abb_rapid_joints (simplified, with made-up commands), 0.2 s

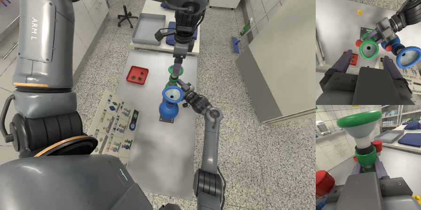R joints 38 -10 -35 57 -53 0 12, 516 273 948, 5 99 -14, 100 -6 0, 38. L joints 131 37 -128 96 -77 31 91, 516 276 1100, 0 0 -100, -77 -63 0, 94. Torso joints 399. Base. Head 49 67. Camera 198 44 1508, 25 29 -92, 76 -65 0
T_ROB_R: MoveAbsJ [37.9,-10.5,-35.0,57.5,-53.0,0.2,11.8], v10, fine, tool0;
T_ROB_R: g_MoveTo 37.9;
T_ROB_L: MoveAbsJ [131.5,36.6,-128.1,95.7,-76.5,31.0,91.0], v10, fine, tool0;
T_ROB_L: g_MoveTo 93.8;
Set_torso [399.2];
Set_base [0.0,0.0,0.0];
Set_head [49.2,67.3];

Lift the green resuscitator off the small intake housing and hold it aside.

T_ROB_R: MoveAbsJ [37.9,-10.5,-35.0,57.3,-53.1,0.5,11.7], v10, fine, tool0;
T_ROB_R: g_MoveTo 0.0;
T_ROB_L: g_MoveTo 94.0;
Set_head [49.1,67.3];
